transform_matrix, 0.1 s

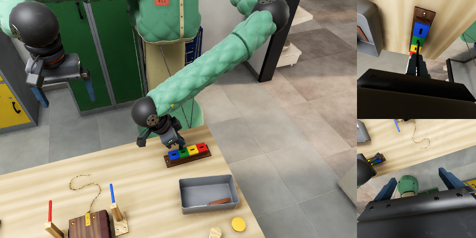R 786 -406 344, 0 0 -100, 0 -100 0, 110. L 812 -105 105, -4 50 -86, -100 -8 0, 4. Camera 1316 -226 798, -65 15 -74, 22 98 0
right matrix: 1.000 -0.001 -0.002 0.786 -0.001 -1.000 0.002 -0.406 -0.002 -0.002 -1.000 0.344; gripper: 0.110
left matrix: 0.073 -0.996 -0.043 0.812 -0.860 -0.085 0.502 -0.105 -0.504 0.000 -0.864 0.105; gripper: 0.004

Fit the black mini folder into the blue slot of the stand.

right matrix: 1.000 -0.001 -0.001 0.785 -0.001 -1.000 0.000 -0.405 -0.001 0.000 -1.000 0.345
left matrix: 0.073 -0.997 -0.038 0.813 -0.862 -0.082 0.499 -0.126 -0.501 -0.003 -0.865 0.100; gripper: 0.000
